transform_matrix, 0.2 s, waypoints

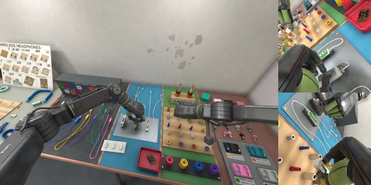R 487 -215 89, 47 -16 -87, 33 94 1, 6, tips 15 32 124, 16 60 126, 6 45 63, -10 43 56, -22 42 51. L 497 8 34, 0 -3 -100, 25 97 -3, 1, tips 18 -33 107, 19 -55 107, 6 -44 72, -10 -40 64, -21 -39 57. Base. Camera 120 -2 585, 74 -1 -67, -1 -100 0
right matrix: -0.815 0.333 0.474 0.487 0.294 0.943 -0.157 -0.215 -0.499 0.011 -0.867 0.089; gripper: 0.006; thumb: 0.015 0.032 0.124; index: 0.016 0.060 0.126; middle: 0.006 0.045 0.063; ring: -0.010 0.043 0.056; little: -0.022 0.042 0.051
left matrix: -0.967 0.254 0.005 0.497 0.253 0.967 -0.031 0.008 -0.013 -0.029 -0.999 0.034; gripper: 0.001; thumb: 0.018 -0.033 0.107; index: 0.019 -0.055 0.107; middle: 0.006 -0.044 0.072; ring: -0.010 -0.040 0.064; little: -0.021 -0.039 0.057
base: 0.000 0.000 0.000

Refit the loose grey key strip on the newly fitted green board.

right gripper: 0.000; thumb: 0.017 0.041 0.123; index: 0.017 0.050 0.123; ring: -0.011 0.043 0.056; little: -0.021 0.041 0.051
left matrix: -0.970 0.245 -0.001 0.497 0.245 0.969 -0.032 0.006 -0.007 -0.031 -0.999 0.038; gripper: 0.000; thumb: 0.018 -0.037 0.104; index: 0.019 -0.051 0.106; middle: 0.006 -0.044 0.069; ring: -0.010 -0.040 0.061; little: -0.020 -0.039 0.056
